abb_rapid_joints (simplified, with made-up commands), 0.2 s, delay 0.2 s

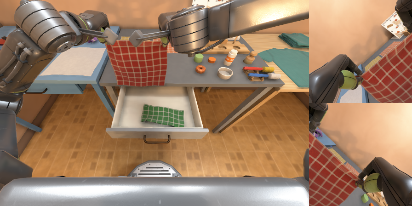R joints 135 25 -116 120 -130 68 -80, 515 -34 1096, 53 0 -85, 84 15 52, 0, tips 14 41 125, 17 50 125, 6 45 63, -10 43 56, -22 42 51. L joints 74 45 -46 128 37 -90 51, 514 163 1099, 52 0 -85, -84 15 -52, 0, tips 9 -45 123, 17 -50 125, 6 -45 63, -10 -43 56, -22 -42 51. Torso joints 345. Base. Head 0 54. Camera 95 1 1304, 58 0 -81, 0 -100 0
T_ROB_R: MoveAbsJ [134.7,24.5,-116.1,119.9,-130.0,67.8,-80.0], v10, fine, tool0;
T_ROB_R: g_MoveTo 0.0;
T_ROB_R: Set_thumb [14.2,40.5,124.8];
T_ROB_R: Set_index [17.2,50.2,125.3];
T_ROB_R: Set_middle [6.4,44.8,62.6];
T_ROB_R: Set_ring [-10.1,42.6,56.2];
T_ROB_R: Set_little [-21.6,41.9,50.8];
T_ROB_L: MoveAbsJ [74.4,45.0,-46.3,127.6,37.1,-90.4,50.6], v10, fine, tool0;
T_ROB_L: g_MoveTo 0.0;
T_ROB_L: Set_thumb [8.6,-45.0,122.8];
T_ROB_L: Set_index [17.0,-50.2,125.2];
T_ROB_L: Set_middle [6.4,-44.7,63.0];
T_ROB_L: Set_ring [-10.1,-43.2,55.8];
T_ROB_L: Set_little [-21.9,-41.8,50.8];
Set_torso [345.3];
Set_base [0.0,0.0,0.0];
Set_head [-0.1,54.5];

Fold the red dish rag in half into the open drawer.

T_ROB_R: MoveAbsJ [136.2,30.8,-118.3,123.3,-128.3,64.9,-83.1], v150, fine, tool0;
T_ROB_R: Set_thumb [19.2,73.5,108.8];
T_ROB_R: Set_index [23.1,18.7,107.3];
T_ROB_R: Set_middle [6.4,44.8,62.9];
T_ROB_R: Set_ring [-10.3,43.1,56.8];
T_ROB_R: Set_little [-21.2,41.9,50.6];
T_ROB_L: MoveAbsJ [76.1,38.9,-49.0,127.3,36.0,-96.0,53.4], v150, fine, tool0;
T_ROB_L: g_MoveTo 0.3;
T_ROB_L: Set_thumb [18.7,-73.7,108.2];
T_ROB_L: Set_index [23.5,-19.9,107.9];
T_ROB_L: Set_middle [6.4,-44.2,63.4];
T_ROB_L: Set_ring [-10.0,-42.8,55.8];
T_ROB_L: Set_little [-21.5,-41.8,50.8];
Set_torso [346.2];
Set_base [-0.1,0.0,0.0];
Set_head [0.0,54.4];
